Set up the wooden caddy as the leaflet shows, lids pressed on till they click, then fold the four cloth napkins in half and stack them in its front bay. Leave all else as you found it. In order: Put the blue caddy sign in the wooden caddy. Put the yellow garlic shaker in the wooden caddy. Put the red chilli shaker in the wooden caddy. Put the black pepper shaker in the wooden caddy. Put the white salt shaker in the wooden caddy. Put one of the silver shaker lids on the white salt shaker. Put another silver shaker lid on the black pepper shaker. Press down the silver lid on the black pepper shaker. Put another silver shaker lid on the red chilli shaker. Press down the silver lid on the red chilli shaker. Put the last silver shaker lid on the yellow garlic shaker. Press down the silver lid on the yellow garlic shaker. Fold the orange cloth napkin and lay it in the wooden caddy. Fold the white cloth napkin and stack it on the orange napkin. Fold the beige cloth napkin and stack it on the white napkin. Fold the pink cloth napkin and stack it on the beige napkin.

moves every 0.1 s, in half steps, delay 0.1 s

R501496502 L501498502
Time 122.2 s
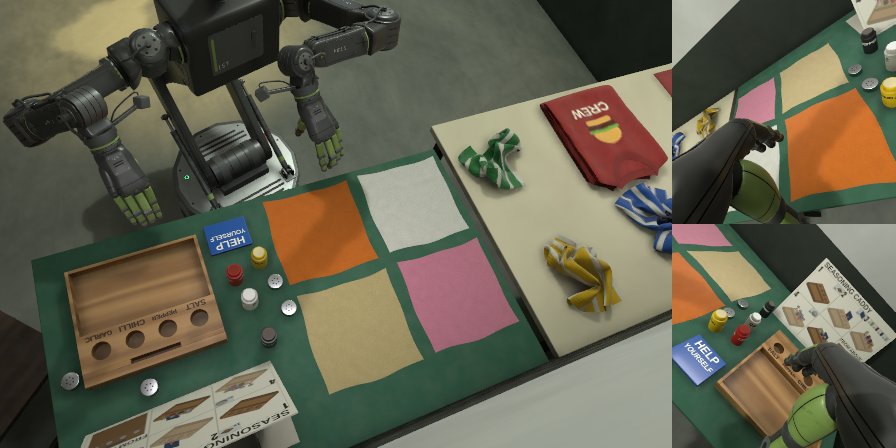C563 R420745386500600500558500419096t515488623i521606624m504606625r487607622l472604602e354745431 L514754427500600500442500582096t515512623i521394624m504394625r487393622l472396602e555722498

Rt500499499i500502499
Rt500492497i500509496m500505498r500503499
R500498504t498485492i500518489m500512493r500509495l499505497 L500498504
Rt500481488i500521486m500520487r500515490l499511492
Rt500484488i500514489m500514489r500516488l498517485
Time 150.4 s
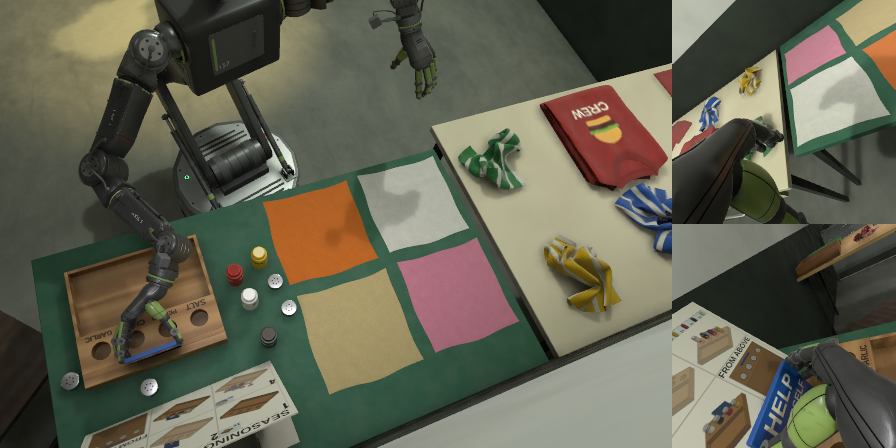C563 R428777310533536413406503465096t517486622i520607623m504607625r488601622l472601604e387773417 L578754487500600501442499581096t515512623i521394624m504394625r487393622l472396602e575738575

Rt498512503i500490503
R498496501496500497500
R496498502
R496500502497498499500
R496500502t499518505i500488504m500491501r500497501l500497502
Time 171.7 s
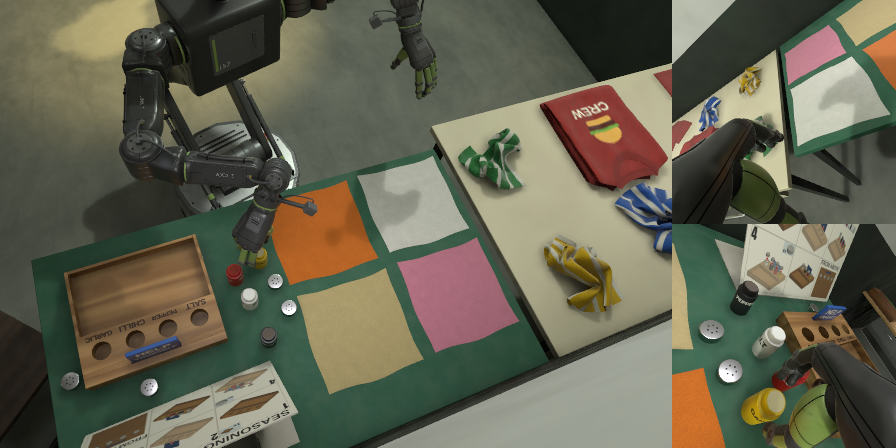C563 R482784372500600500451500413052t514513624i523580625m506580625r490540566l479539559e419741408 L578754487500600500442499581096t515512623i521394624m504394625r487393622l472396602e575738575

R498508501
R498508501
R498510501
R498510501
R496510502
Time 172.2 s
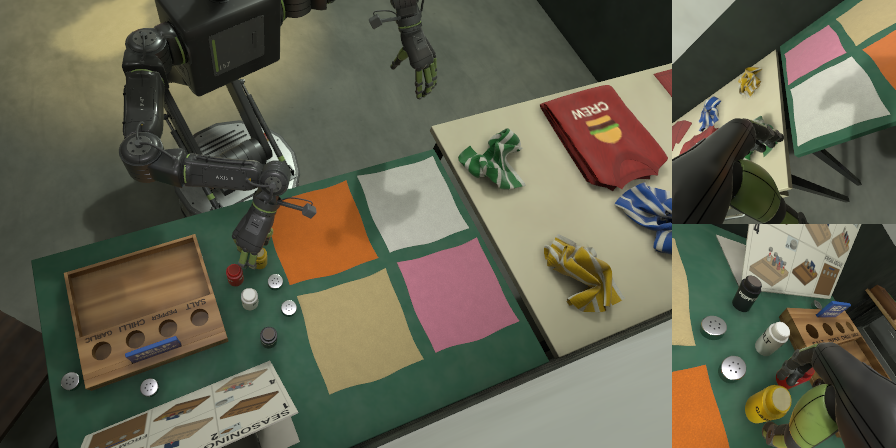C563 R482787372501600500451500413052t514513624i523580625m506580625r490540566l479539559e419742408 L578754487500600500442499581096t515512623i521394624m504394625r487393622l472396602e574738575

R496510502
R498508501
R498508501
R498510501
R498508501
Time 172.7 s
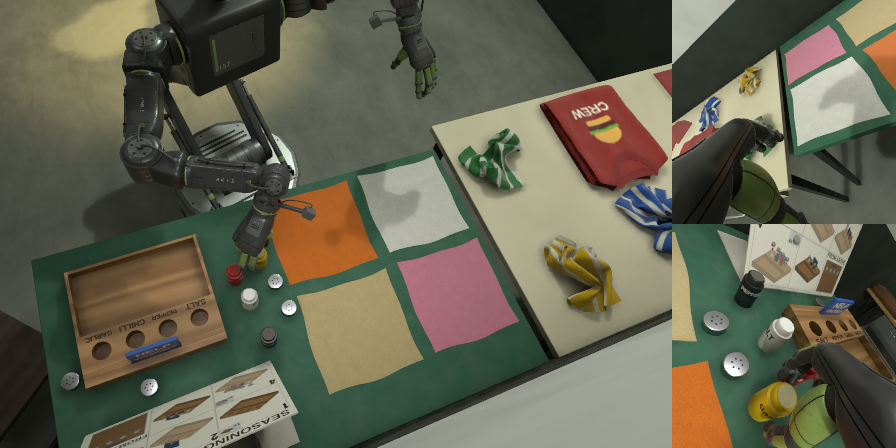C563 R482791372501600500451500413052t514513624i523580625m506580625r490540566l479539559e419744408 L578754487500600500442499581096t515512623i521394624m504394625r487393622l472396602e575738575

hold
hold
hold
Rt501513500i500488500m500488500
hold
Rt500504500i500499500m500499500
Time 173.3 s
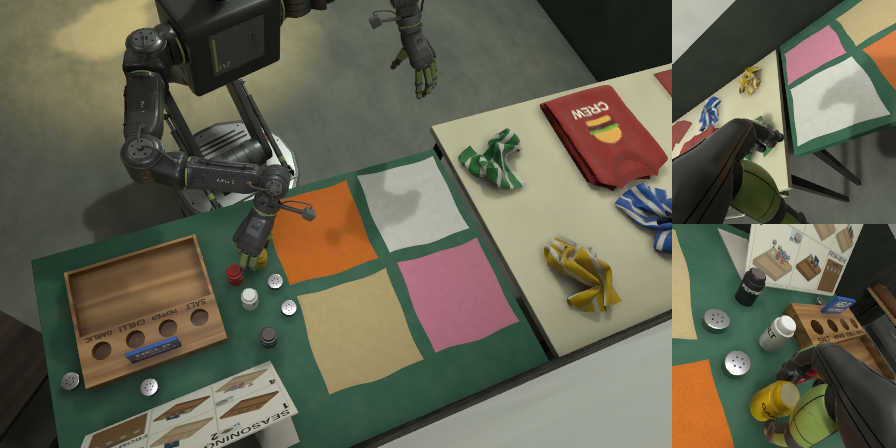C563 R482791372501600500451500413036t515521625i524572626m506571626r490540566l479539559e419744408 L578754487500600500442499581096t515512623i521394624m504394625r487393622l472396602e575738575

Rt501513497i500495498m500496498r500500498l500500499
Rt502525493i499488497m500490496r500500497l501500497
Rt503532489i498483495m499485494r500500497
Rt503530490r500500497l501501497
Rt503531489i498482495m500484494r500500497
Rm500485495r500500497l500500498
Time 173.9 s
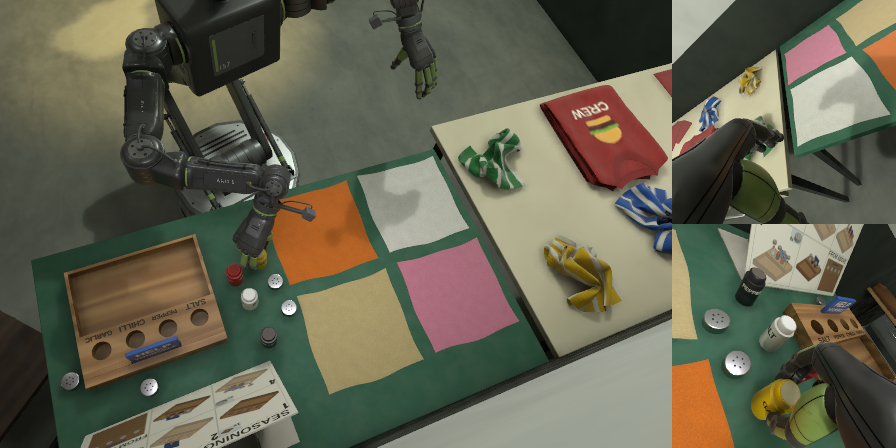C563 R482791372501600500451500413032t515524624i523572625m505570624r490540562l479540556e419744408 L578754487500600500442499581096t515512623i521394624m504394625r487393622l472396602e575738575

Rr500500497l500500498
Ri498483496l500500498
Rt503529490i498484496m500487496r500501497l500501498
Rt503528491l500501498
R497490499t503526492i498485496m500488496
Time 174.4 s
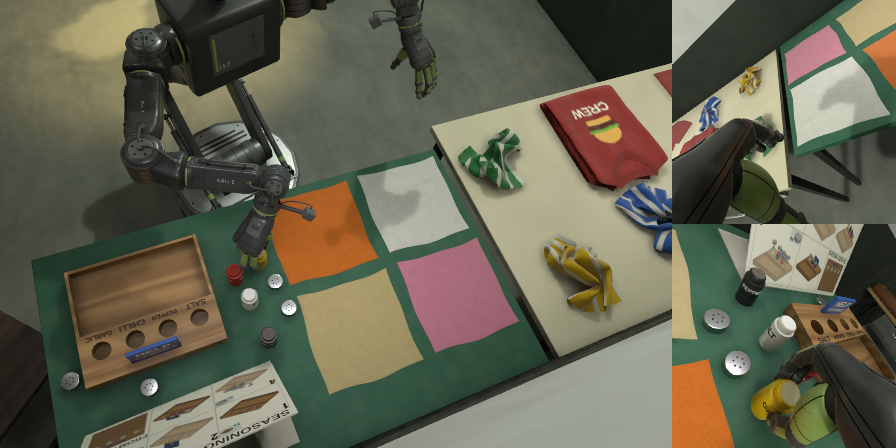C563 R482791372501600500451500413032t515524624i525572625m506571625r490541558l479541552e419744408 L578754487500600500442499581096t515512623i521394624m504394625r487393622l472396602e574738575

R497474499t503525493i498486497r499501499l500501499
R498456501t503524493m500489497
R498444501501500502500t503523493i498487497r500501499e504464503
R494438501501498502500m500490497r500501499e497448504
R485434502500494500500t503522494e481450503
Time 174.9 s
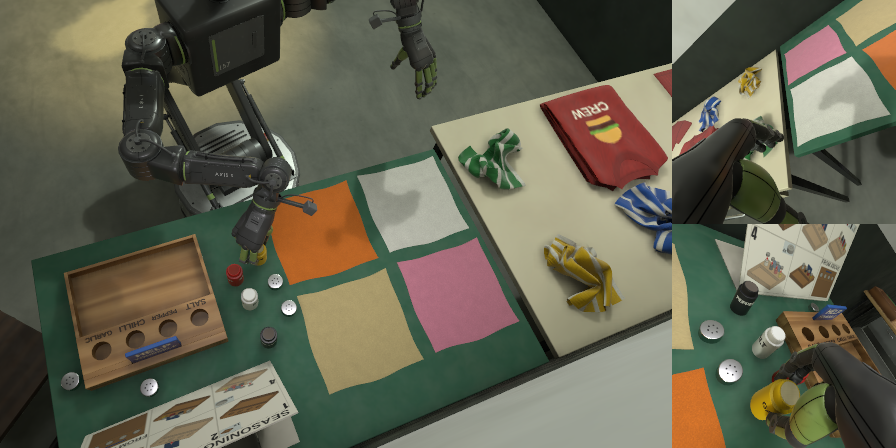C563 R482780372500600500452500412032t515524624i524572625m506571625r490542556l478542551e419737409 L578754487500600500442499581096t515512623i521394624m504394625r487393622l472396602e574738575

R468436504500490500500r500501499e463450504
R446442505500488500500e443458504
R435454506500488500500
R432470505500488500500
R434482505502486499500
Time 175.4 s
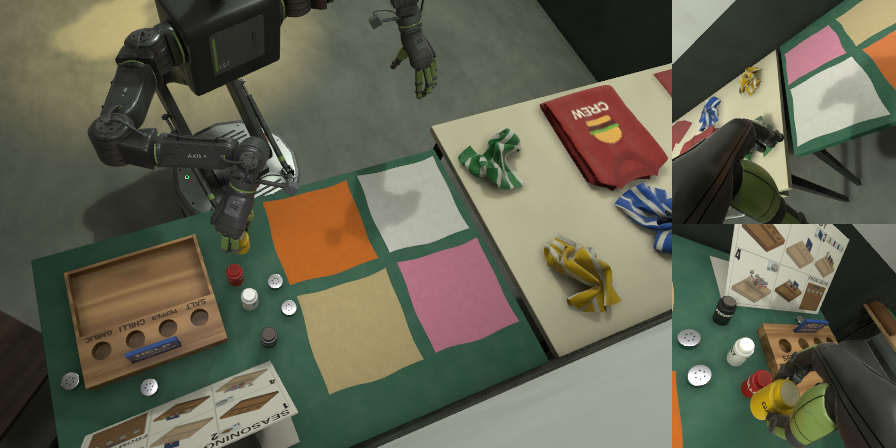C563 R467766373500600500463500407032t515524624i524571625m506570625r490543556l478542551e403728410 L578754487500600500442499581096t515512623i521394624m504394625r487393622l472396602e574738575

R431486504502486499500
R429490503501488502500
R430494502501488502500
R439496502500490500500
R451496502500492500500
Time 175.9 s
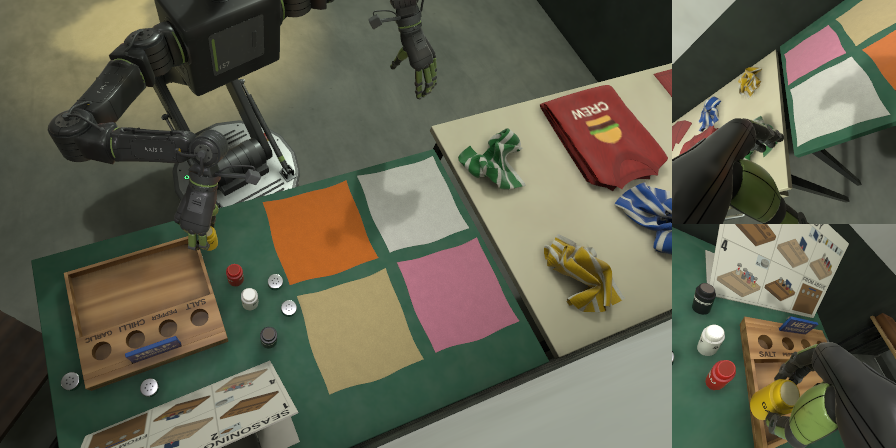C563 R450765374500600500473500404032t515524624i524571625m506570625r490543556l478542551e383731414 L578754487500600500442499581096t515512623i521394624m504394625r487393622l472396602e574738575

R469496501
hold
hold
hold
hold
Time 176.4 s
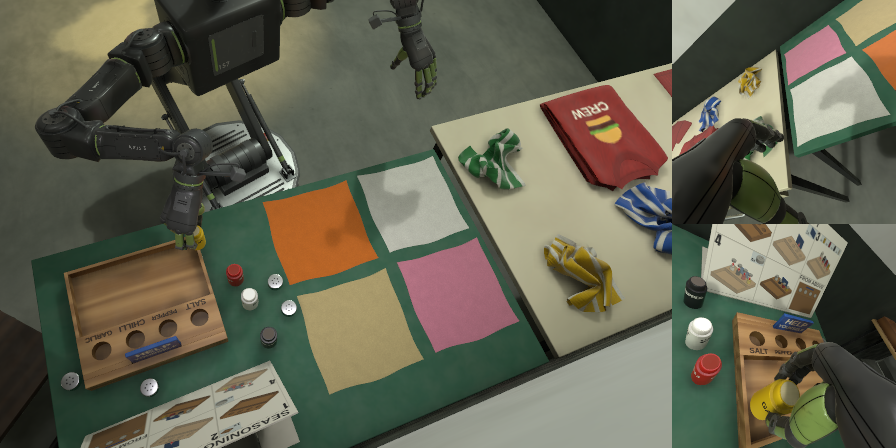C563 R446765373500600500475500403032t515524624i524571625m506570625r490543556l478542551e380732415 L578754487500600501442499581096t515512623i521394624m504394625r487393622l472396602e574738575

hold
B505496496
B514489490
B525481484
B534474478
B540469473
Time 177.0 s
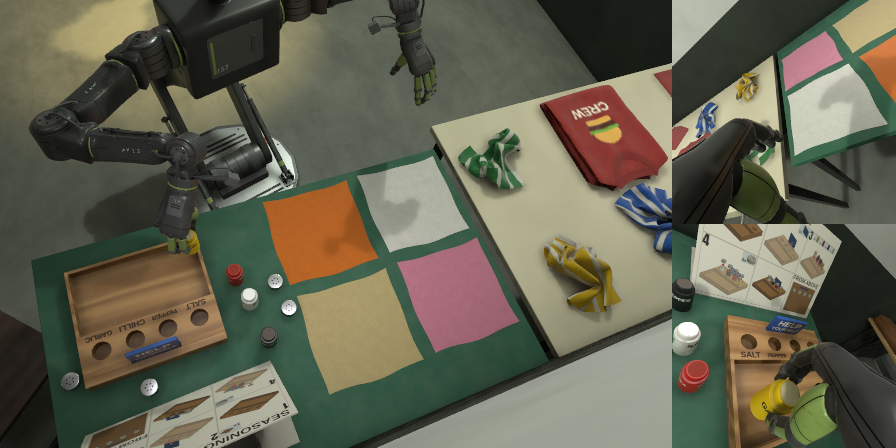C563 R441764365500600500471499404032t515524624i524571625m506570625r490543556l478542551e374732406 L576754474500600500445500583096t515512623i521394624m504394625r487393622l472396602e576738557

B545464469
B548461467
B549461466
B548462466
B545464469
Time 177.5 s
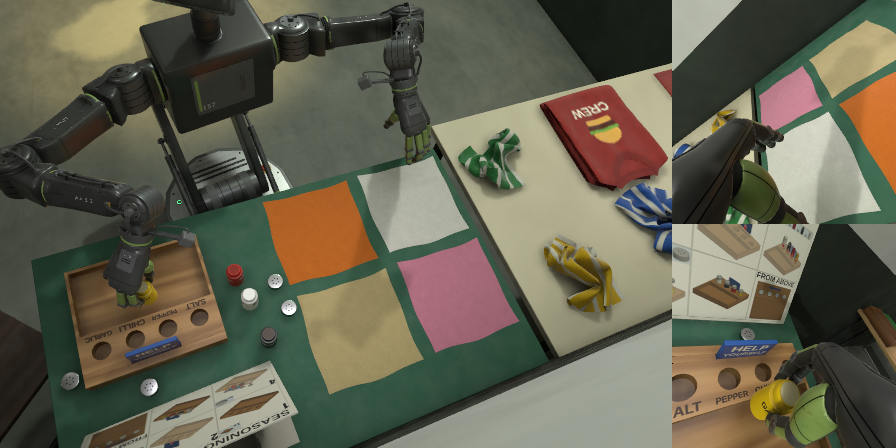C563 R415765331500600500458500409032t515524624i524571625m506570625r490543556l478542551e356732383 L564754420500600501457499590096t515512623i521394624m504394625r487393622l472396602e576738508

B540468472
B534473477
B525480482
B516488489
B506496495
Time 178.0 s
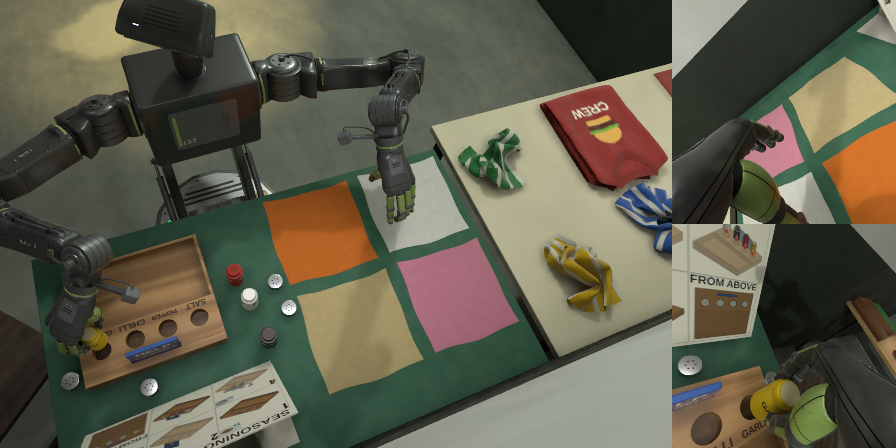C563 R397765312500600501451501413032t515524624i524571625m506570625r490543556l478542551e343731370 L553754389500600501464499593096t515512623i521394624m504394625r487393622l472396602e572738477

hold
hold
hold
hold
hold
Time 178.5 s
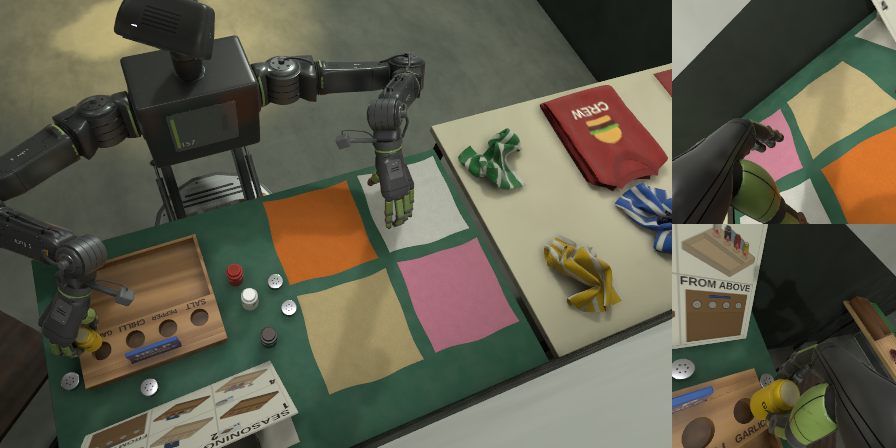C563 R398764314500600500451500413032t515524624i524571625m506570625r490543556l478542551e344731370 L554754391500600500464500593096t515512623i521394624m504394625r487393622l472396602e573738476

hold
hold
hold
R499504503
R498514501t503523493i497486496
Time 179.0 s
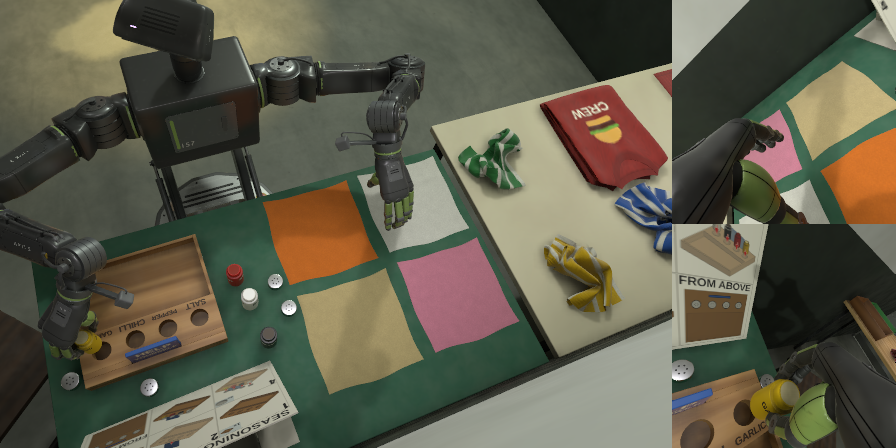C563 R398765313500600500451500413032t515524624i524571625m506570625r490543556l478542551e344732370 L554754390500600501464499593096t515512623i521394624m504394625r487393622l472396602e572738476

R498522501
R497528504
R498532505t502525492m500489496
R499534503
R499532503t502526492i498485496
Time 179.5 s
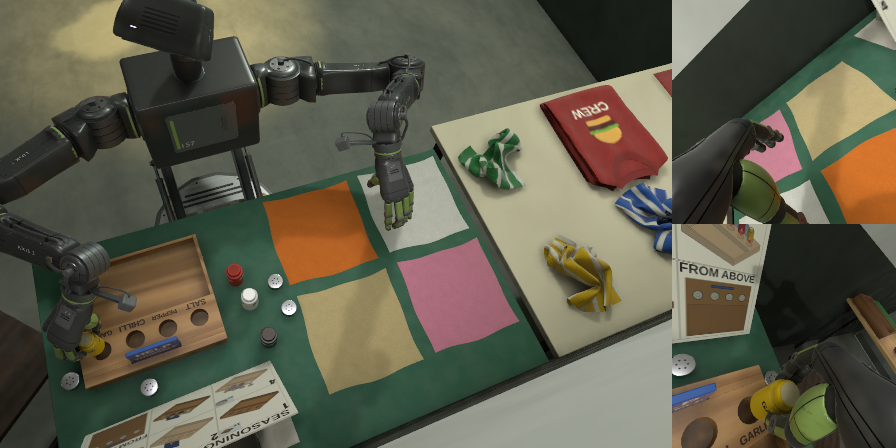C563 R398772313500600500451500413032t516524624i523572625m506570625r490543556l478542551e342735370 L554754390500600501464499593096t515512623i521394624m504394625r487393622l472396602e572738476

R497530504
R497524504
R499516503
hold
hold
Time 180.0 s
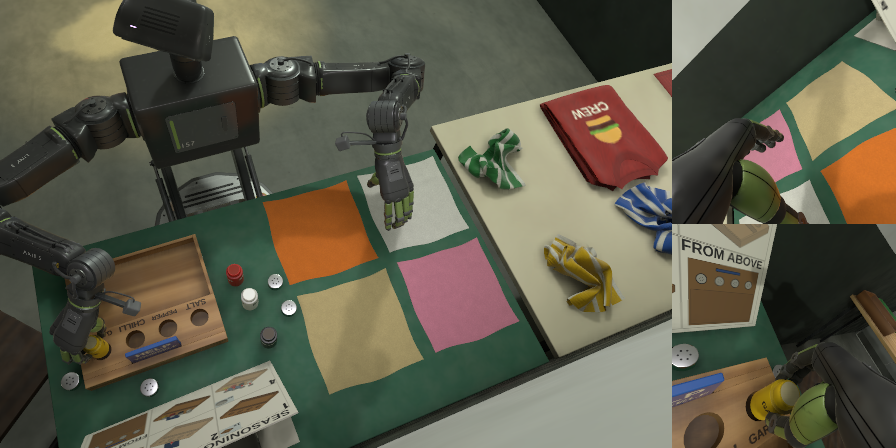C563 R398780313500600500451500413032t516524624i523572625m506570625r490543556l478542551e342737370 L554754390500600501464499593096t515512623i521394624m504394625r487393622l472396602e572738476

hold
hold
hold
Rt501525492
hold
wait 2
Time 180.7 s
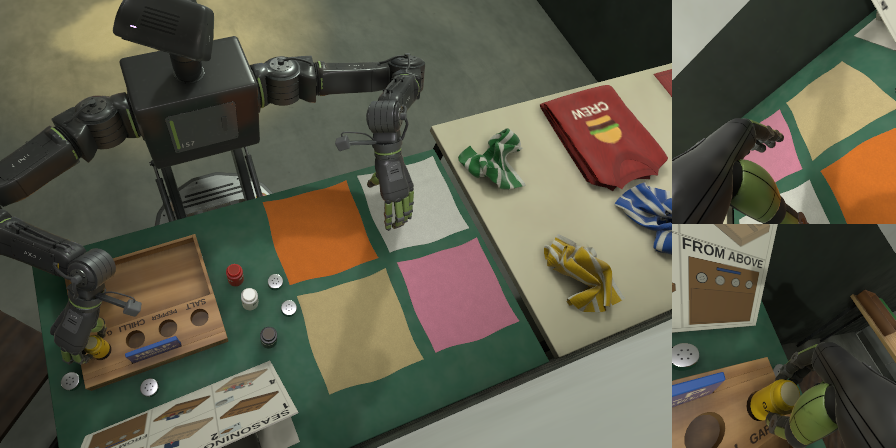C563 R398779313500600500451500413032t515524624i523571625m506570625r490543556l478542551e342737370 L554754390500600501464499593096t515512623i521394624m504394625r487393622l472396602e572738476

R498500501
R497502499
R497506499
R500506500
R500504500
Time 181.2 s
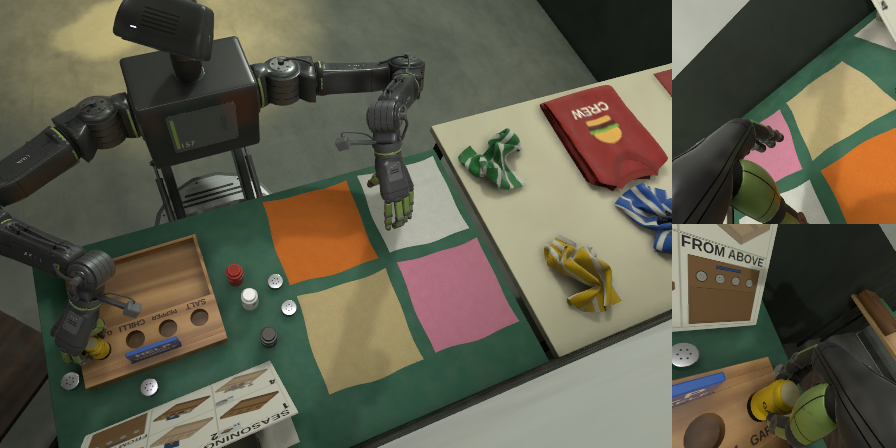C563 R398781313500600500451500413032t515524624i523571625m506570625r490543556l478542551e342738370 L554754390500600501464499593096t515512623i521394624m504394625r487393622l472396602e572738476

R499502503
R499504503
R498504501
R498504501
R499504503
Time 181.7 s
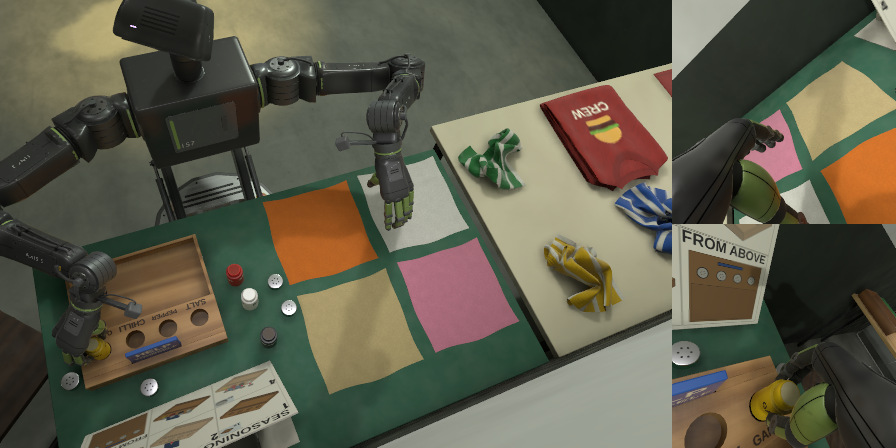C563 R397783313500600500451500413032t515524624i523571625m506570625r490543556l478542551e342738370 L554754390500600501464499593096t515512623i521394624m504394625r487393622l472396602e572738476

R499506503i499486497
R499508503
R499510503
R498510501
R500508500
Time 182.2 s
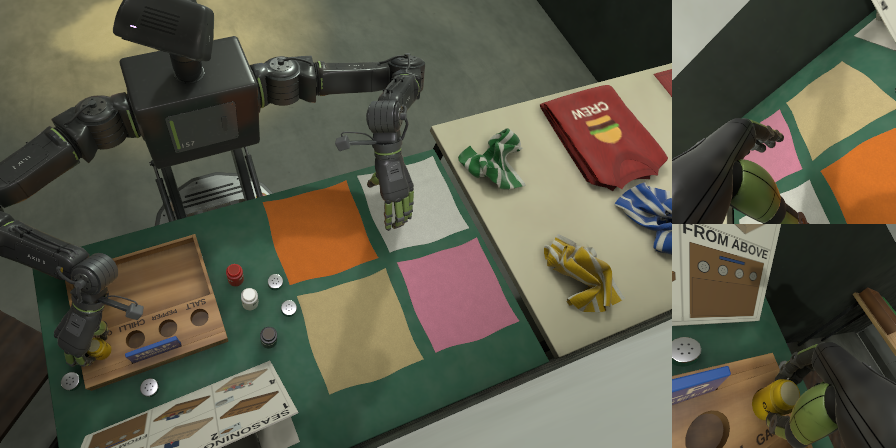C563 R397785313500600500451500413032t515524624i524571625m506570625r490543556l478542551e341739370 L554754390500600501464499593096t515512623i521394624m504394625r487393622l472396602e572738476

R501508502t502524493m501490497
R499508503
R498506501
R498504501t502523494i498487497
R499504503
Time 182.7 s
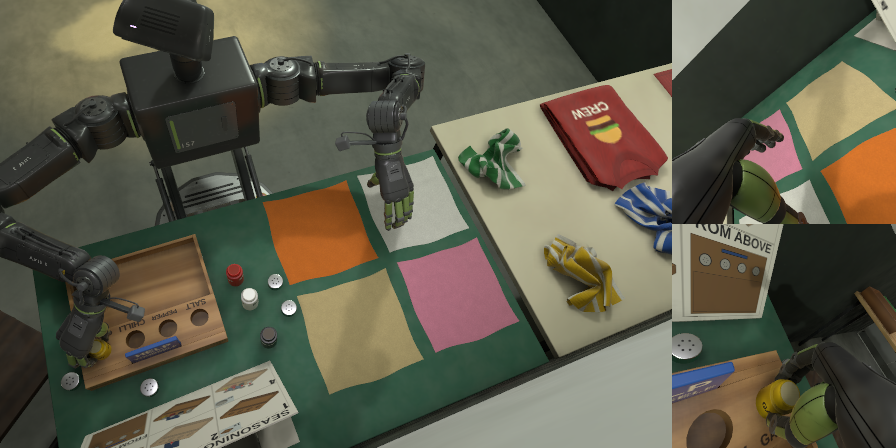C563 R397788313500600500451500413032t515524624i524571625m507571625r490543556l478542551e341740370 L554754390500600501464499593096t515512623i521394624m504394625r487393622l472396602e572738476

R499504503t502522494m500491497
R501504502i498488497
R501506502e500494500
R498498501e500500500
hold
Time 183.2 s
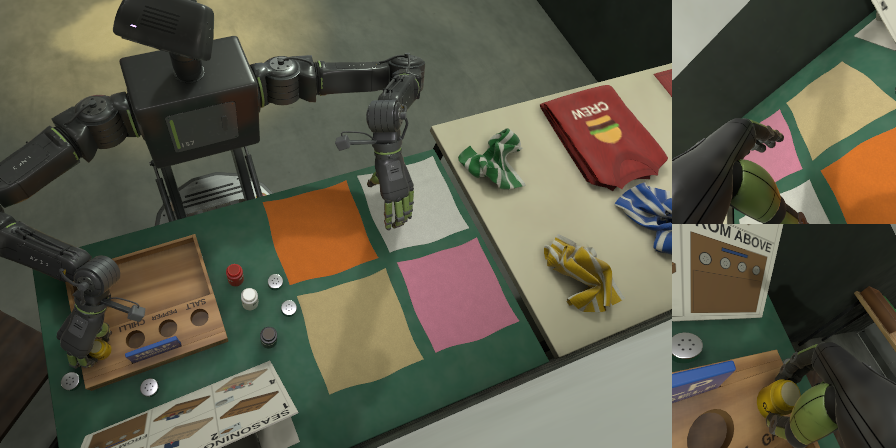C563 R397788313500600500451500413032t514524624i524571625m507571625r490543556l478542551e341740370 L554754390500600501464499593096t515512623i521394624m504394625r487393622l472396602e572738476

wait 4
R501498502t502514497i499492499m500494499
Rt500502500i500499500m500499500
Rt500498500i500502500m500502500
Rt500497500i500504500m500504500
Rt500492500i500508500m500508500r500499501l500499501
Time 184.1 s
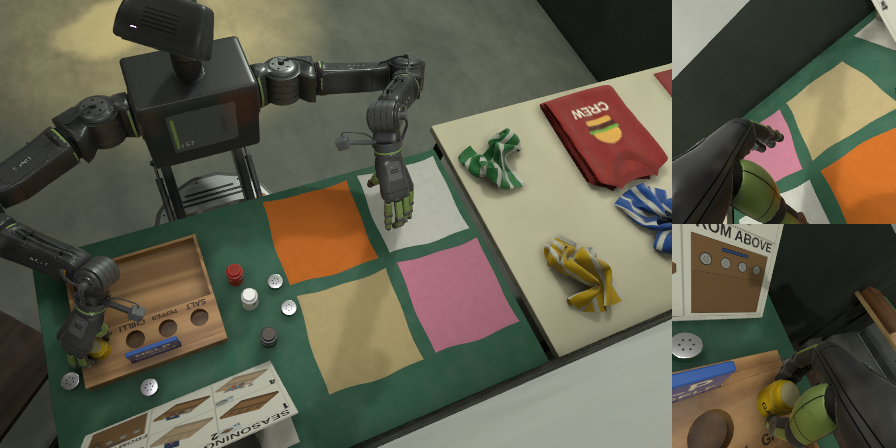C563 R398788313500600500451500413039t515520624i524575626m507574625r490543556l478542551e342740370 L554754390500600501464499593096t515512623i521394624m504394625r487393622l472396602e572738476

Rt500491500i500508500m500508500r500499502l500499504
Rt500494500i500504500m499505500r500498506l500499503
Rr500499504l501499506
Rl501499504
Rr500500502l501499504
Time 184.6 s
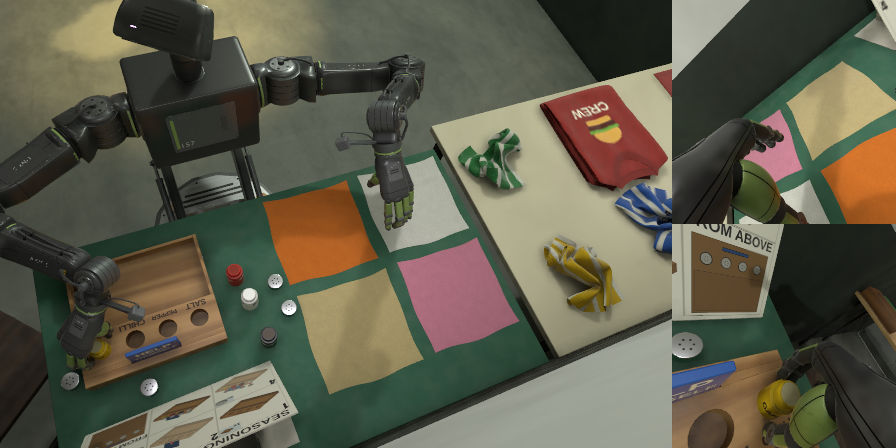C563 R398788313500600500451500413052t514513624i524581626m506581626r490541561l479540557e342741370 L554754390500600501464499593096t515512623i521394624m504394625r487393622l472396602e572738476

Rl500500502
Rr500500502
Rr500500502l500500501
Rr500500502
Rr500500502
R498492501
R498476501r500500501
R499458503
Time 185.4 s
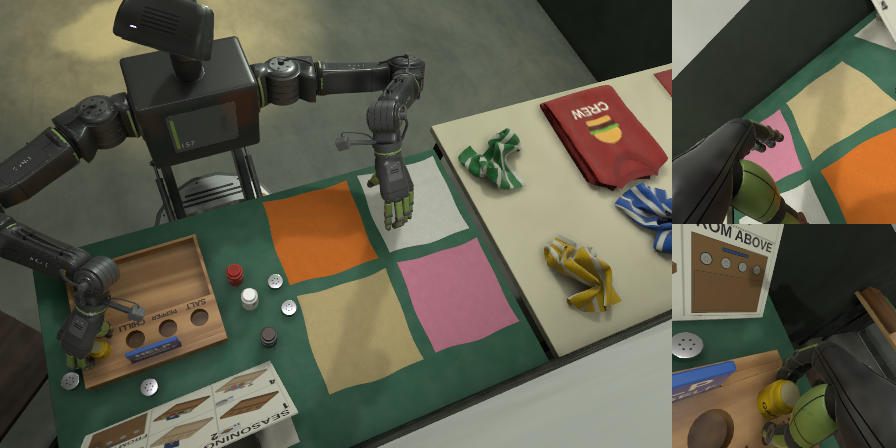C563 R397786313500600500451500413053t514513624i524580626m506581626r490541565l478539560e341740370 L554754390500600501464499593096t515512623i521394624m504394625r487393622l472396602e572738476

R501448502
R506448506500498500500
R520460519
R536472537
R555480554
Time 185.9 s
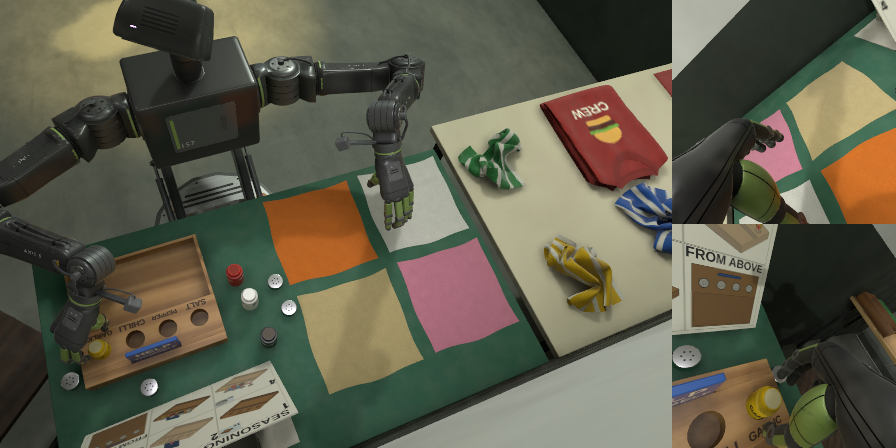C563 R400776316500600500452500413053t514513624i524580626m506581626r490541566l478539560e344737369 L554754390500600501464499593096t515512623i521394624m504394625r487393622l472396602e572738476

R566484562e535482476
R568490556499500498500e544472476
R566494548e549464477
R564498545e553456480
R564498545e559450483
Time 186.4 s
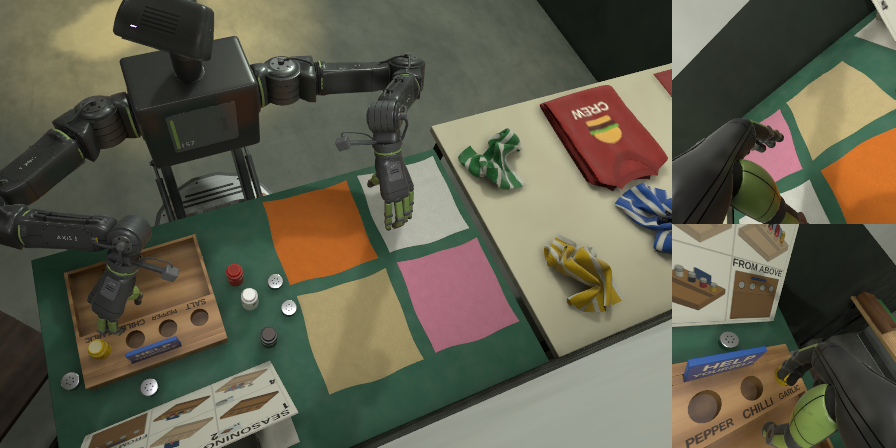C563 R418773331500600499452500412053t515513624i524580626m506581626r490541566l478539560e356728363 L554754390500600501464499593096t515512623i521394624m504394625r487393622l472396602e572738476

R565500544e563448486
R564500542e568446490
R564500542e571444495
R563500540e576446501
R565500539e579446507
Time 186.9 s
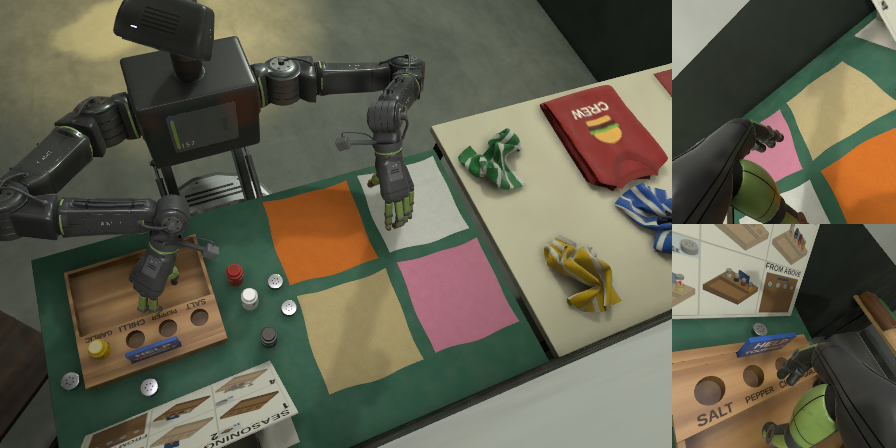C563 R436774342500600500452500412053t515513624i524580626m506581626r490541566l478539560e375713361 L554754390500600501464499593096t515512623i521394624m504394625r487393622l472396602e572738476

R565500539e580454508
R562502539e576474506
R561504537e573490503
R559506536
R555508534
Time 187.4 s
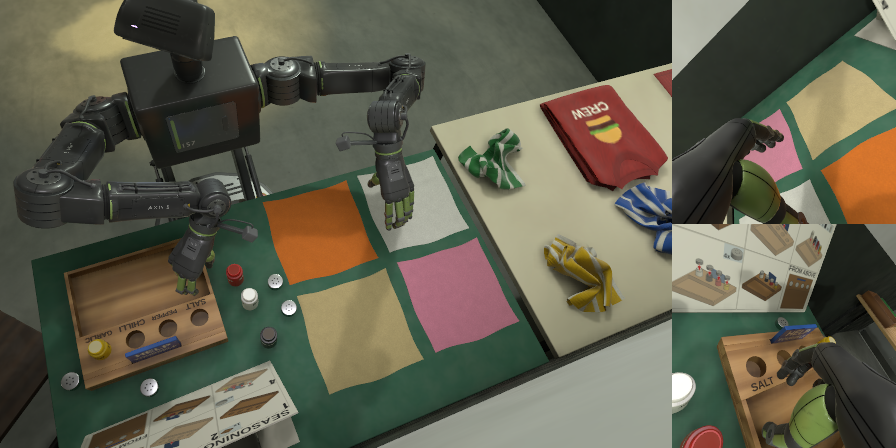C563 R456775354500600500452500412053t515513624i524580626m506581626r490541566l478539560e396707362 L554754390500600501464499593096t515512623i521394624m504394625r487393622l472396602e572738476

R551516531
R542522527
R529522520
R519518514
hold
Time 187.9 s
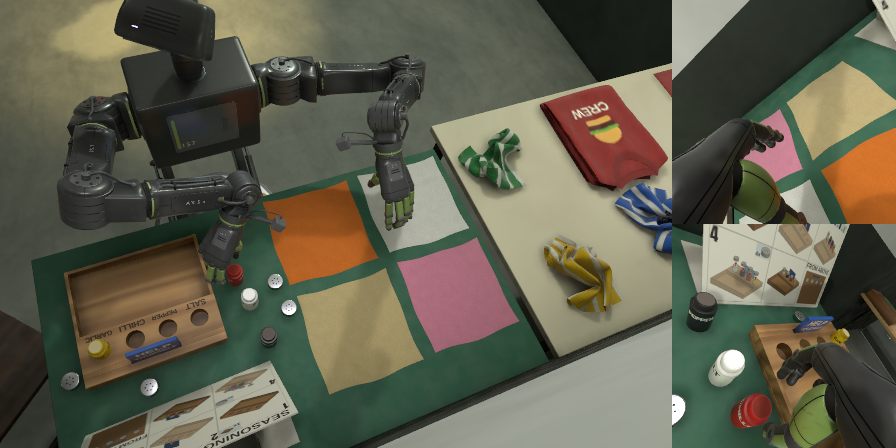C563 R466780360500600500452500412053t515513624i524580626m506581626r490541566l478539560e409710363 L554754390500600501464499593096t515512623i521394624m504394625r487393622l472396602e572738476

hold
hold
R498498501
R498500501
R501504502
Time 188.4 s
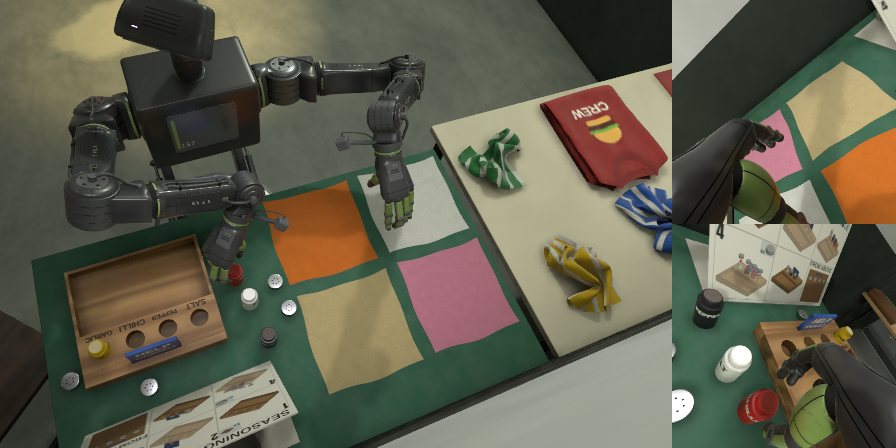C563 R467781361500600500452500412053t515513624i524580626m506581626r490541566l478539560e410710363 L554754390500600501464499593096t515512623i521394624m504394625r487393622l472396602e572738476

R501508502500502500500
R501510502
R500510500
R498510501499500498500
R498510501
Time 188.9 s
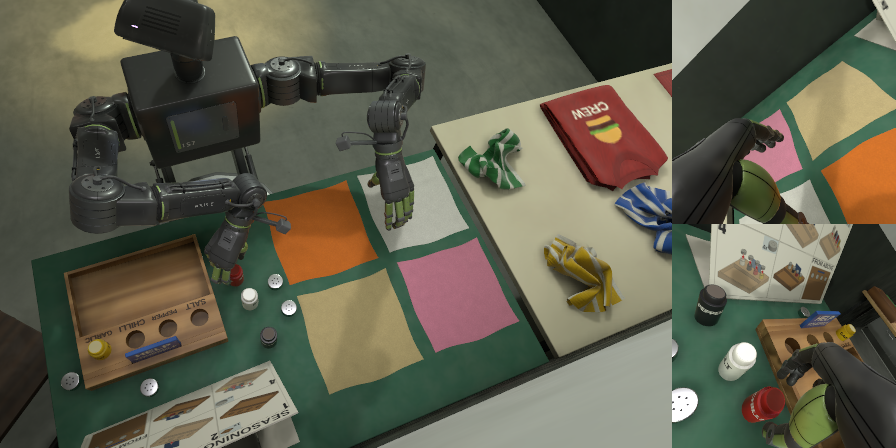C563 R468784361500600500451500413053t515513624i524580626m506581626r490541566l478539560e411712362 L554754390500600501464499593096t515512623i521394624m504394625r487393622l472396602e572738476

R498508501
R498508501
R498510501
R498510501
R496508502
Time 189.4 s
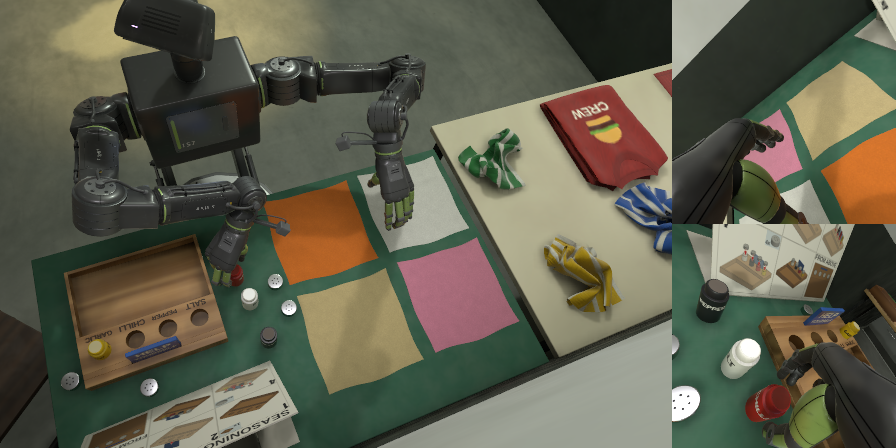C563 R468787361500600500451500413053t515513624i524580626m506581626r490541566l478539560e412714362 L554754390500600501464499593096t515512623i521394624m504394625r487393622l472396602e572738476

R496508502
R498510501
R498510501e508500502
R498510501
R498508501
